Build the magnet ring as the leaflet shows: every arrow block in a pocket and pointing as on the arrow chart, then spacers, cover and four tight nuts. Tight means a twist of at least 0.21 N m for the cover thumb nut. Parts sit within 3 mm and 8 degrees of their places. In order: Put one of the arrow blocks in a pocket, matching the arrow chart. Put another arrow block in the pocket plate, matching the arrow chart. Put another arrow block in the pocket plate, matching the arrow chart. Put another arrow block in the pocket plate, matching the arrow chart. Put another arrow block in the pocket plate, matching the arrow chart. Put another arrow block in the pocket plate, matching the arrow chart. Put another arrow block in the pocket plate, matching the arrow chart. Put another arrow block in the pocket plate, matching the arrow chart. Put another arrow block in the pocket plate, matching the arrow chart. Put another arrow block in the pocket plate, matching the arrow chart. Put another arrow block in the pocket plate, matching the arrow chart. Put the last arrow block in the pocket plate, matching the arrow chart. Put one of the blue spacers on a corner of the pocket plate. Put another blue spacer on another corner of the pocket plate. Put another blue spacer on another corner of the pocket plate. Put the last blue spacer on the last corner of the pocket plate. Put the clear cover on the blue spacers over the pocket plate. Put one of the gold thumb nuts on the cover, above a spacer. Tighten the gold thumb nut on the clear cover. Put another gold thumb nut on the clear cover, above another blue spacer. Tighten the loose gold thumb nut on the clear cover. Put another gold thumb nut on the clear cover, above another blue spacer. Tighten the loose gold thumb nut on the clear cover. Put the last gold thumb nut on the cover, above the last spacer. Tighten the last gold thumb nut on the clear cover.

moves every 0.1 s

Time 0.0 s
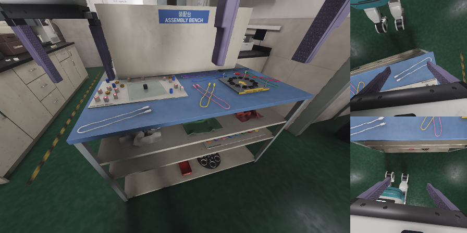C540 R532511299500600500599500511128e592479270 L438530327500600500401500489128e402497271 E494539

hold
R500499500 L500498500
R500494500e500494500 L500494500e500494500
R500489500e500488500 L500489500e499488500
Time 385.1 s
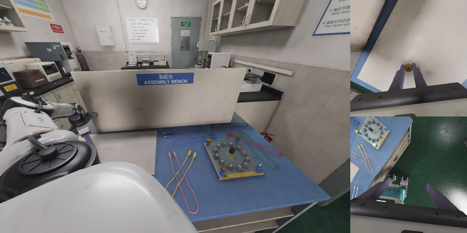C532 R577514234500600500559500419128e581482167 L367637381500600500574500433027e397540319 E554532

L509469500
L520467502
L530471504
L532477504e497486492
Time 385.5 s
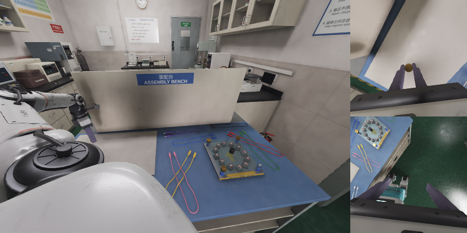C532 R577514234500600500559500419128e581482167 L375623382500600500574501433027e394530314 E554532

L527483503
L518489502
L511493501
L505497501
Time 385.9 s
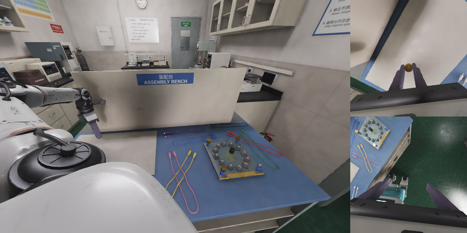C532 R577514234500600500559500419128e581482167 L384618383500600500574500433027e394527312 E554532

hold
hold
hold
B500500499
B500500491
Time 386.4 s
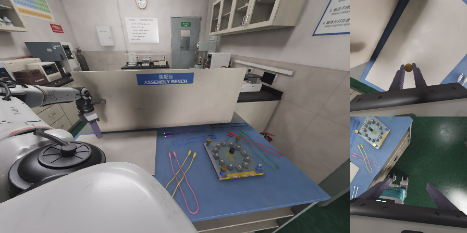C532 R577514234500600500559500419128e581482167 L384618383500600500574500433027e394527313 E554532

B500500476
L502499500 B500500460
R501500499 B500500447
L501500500 B500500438
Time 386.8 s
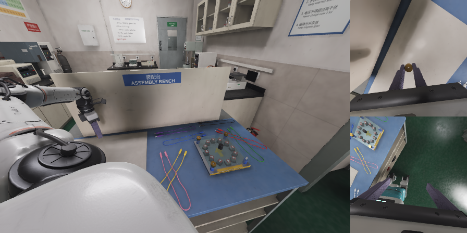C532 R577514234500600500559500419128e581482167 L385617384500600500574500433027e394527312 E554532

R500500499 L501500501 B500500434
B500500436
B500500442
B500500451
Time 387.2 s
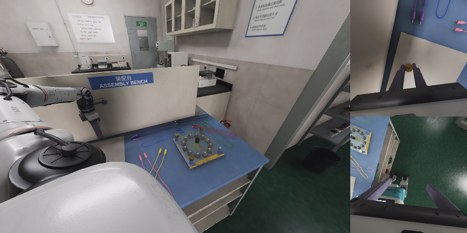C532 R577514233500600500559500419128e581482167 L385618384500600500574500433027e394527313 E554532

L499500499 B500500464
B500500481
L498500499
R499500501
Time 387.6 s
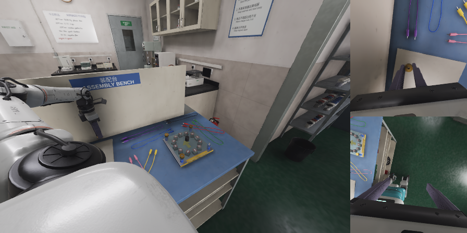C532 R577514233500600500559500419128e581482167 L385618383500600500574500433027e394527313 E554532

L499500500
hold
hold
hold
hold
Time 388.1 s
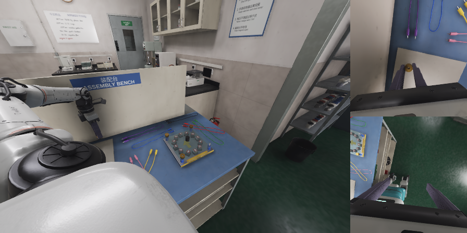C532 R577514234500600500559500419128e581482167 L384618383500600500574500433027e394527312 E554532

L507500499500498500500
L517500498500496500500
L532499496500492500500
L546499495500489500500
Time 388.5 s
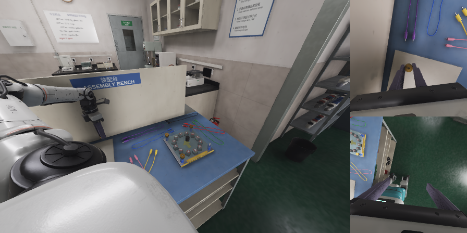C532 R577514234500600500559500419128e581482167 L392618383500600500579500438027e394524312 E554532

L554500494500487500500
L559500494500486499500e504495504
L560500493500485499500e505499508
L560500493499485499500
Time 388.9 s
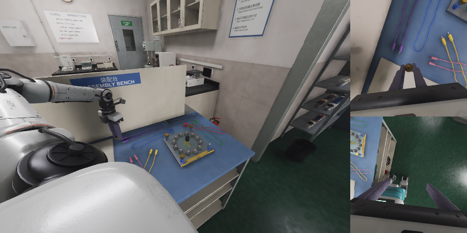C532 R577514234500600500559500419128e581481167 L417618380500600501590501456027e396521313 E554532

L560501493499485499500
L560501494500485500500
L560500494500485500500
L560500493500485499500
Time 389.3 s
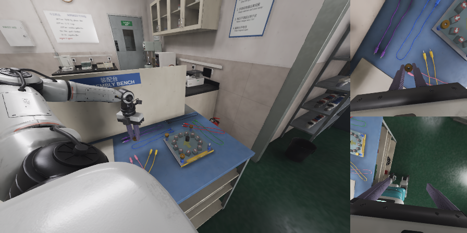C532 R577514234500600500559500419128e581482167 L444618377499600500597501477027e401524322 E554532

L560500493500485499500
L560500493500485499500
L560500493500485500500
L560501493500486500500
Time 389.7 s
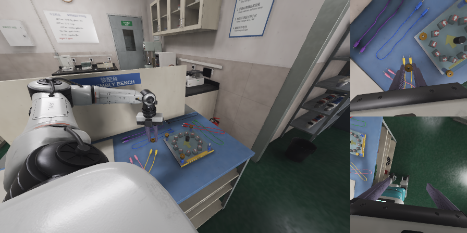C532 R577514234500600500559500419128e581482167 L471618374500600500600500499027e410533333 E554532

L560501494500486499500
L560500495500485499500
L561500496500485500500e546532522
L561500498500485500500
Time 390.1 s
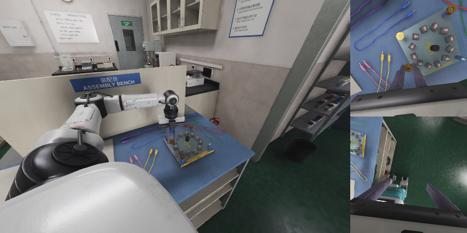C532 R577514234500600500559500419128e581482167 L497618372500600500598500522027e428549343 E554532

L560500501501485500500
L560501504501485500500
L560501507501486499500
L559501509501486499500
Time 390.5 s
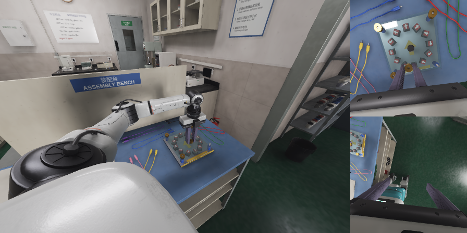C532 R577514234500600500559500419128e581482167 L521618373499600499591501541027e454558348 E554532

L558500510501486499500
L554501511501487500500
L544503510501489500500
L532505507501492499500
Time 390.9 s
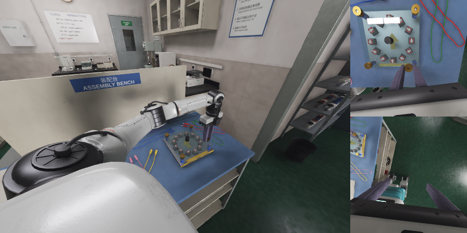C532 R577514234500600500559500419128e581482167 L547619377499600499580502560027e480558345 E554532

L517508505501496499500
L506511503501499499500
L501508502
L500503501
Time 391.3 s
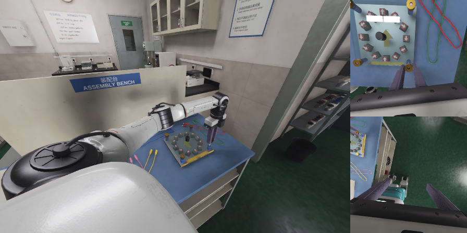C532 R577514234500600500559500419128e581482167 L552623378500600500578500563027e486559344 E554532

hold
hold
L499503500
L498506501
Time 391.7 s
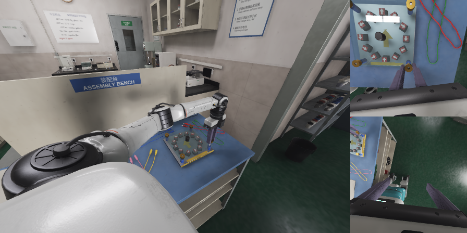C532 R577514234500600500559500419128e581482167 L552624379500600500578500563027e485559344 E554532

L499508501
L499508500
L500508499
L500507500
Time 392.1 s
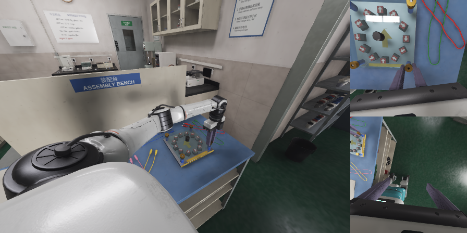C532 R577514234500600500559500419128e581482167 L552627379500600500578500563027e485561343 E554532

L500505500
hold
hold
L500501500500524500500
L500501500500547500500
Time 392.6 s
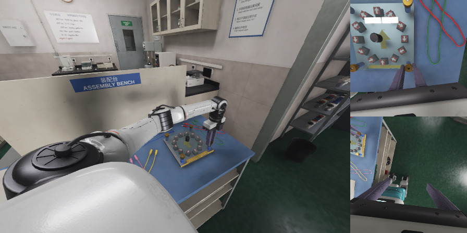C532 R577514234500600500559500419128e581482167 L552628379500600500586500551027e485561343 E554532

L500501500500555500500
L499501500500556500500
L499501500500556500500
L499501499500556500500
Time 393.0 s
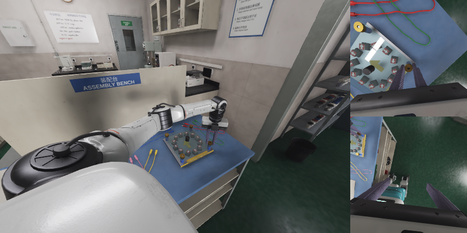C532 R577514234500600500559500419128e581482167 L552628379500600500595500469027e485559344 E554532

L499501499500556500500
L499501500500556500500
L499501500500556500500
L499501500500556501500
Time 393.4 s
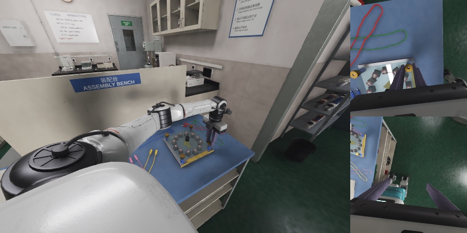C532 R577514234500600500559500419128e581482167 L552628379501600500539500408027e484558344 E554532

L499501500500556501500
L499501500500556500500
L499501500500556500500
L499501500500556501500
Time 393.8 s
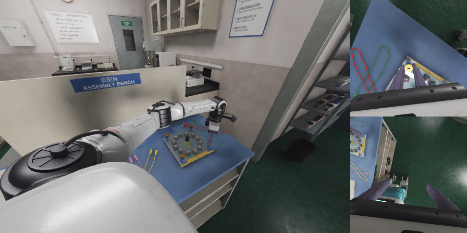C532 R577514234500600500559500419128e581482167 L552628379501600500456500410027e484557345 E554532

L499501500500556501500
L499501500500556500500
L499501500500556500500
L499501500501556500500
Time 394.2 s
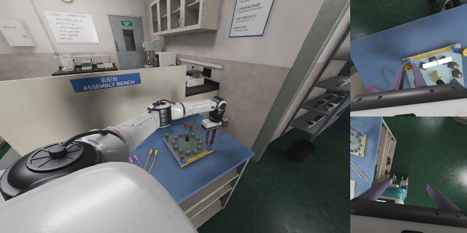C532 R577514234500600500559500419128e581482167 L552628379500600500403500474027e485556345 E554532

L499501500501556500500
L499501500500556501500
L499501500500556501500
L499501500500552500500
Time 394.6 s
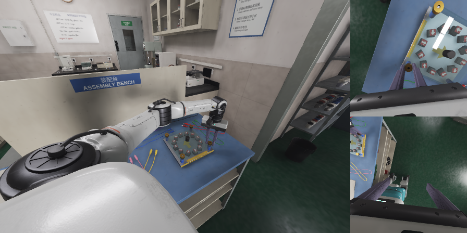C532 R577514234500600500559500419128e581482167 L552628379500600500417500556027e484555345 E554532

L499501500500533500500
hold
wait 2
L500500500500500500500
hold
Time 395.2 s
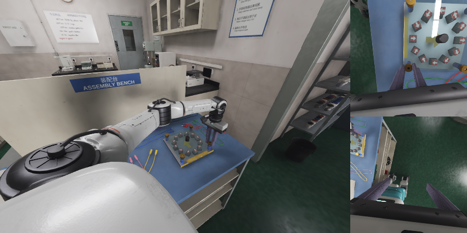C532 R577514234500600500559500419128e581482167 L552628379500600500437500578027e484555345 E554532

hold
hold
L500500500500500500500
hold
hold
hold
L500500500500500500515
L500500500500500500511
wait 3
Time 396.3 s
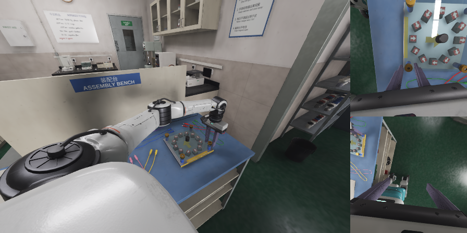C532 R577514234500600500559500419128e581482167 L552628379500600500437500578038e484555345 E554532

hold
L500500500500494500500
L500501500500473500500
L499501500500453500500
